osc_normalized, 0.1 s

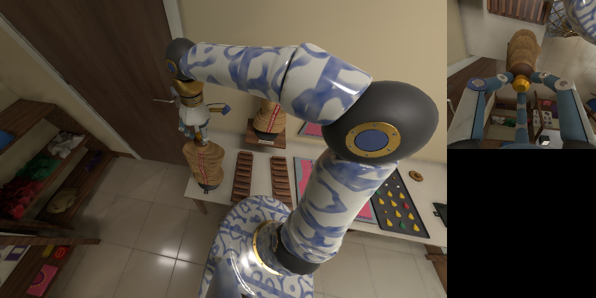R 279 358 417, 0 0 -100, -98 18 0, 35, tips 0 -25 147, 22 13 146, -22 13 147. Base. Camera 5 174 829, 50 18 -85, 33 -94 0

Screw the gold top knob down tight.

[-0.003, -0.001, -0.001, -0.001, -0.001, 0.320, 0.51, 0.000, 0.000, 0.000, 0.000, 0.000, 0.000, 0.000, 0.000, 0.000, 0.000, 0.000, 0.000]
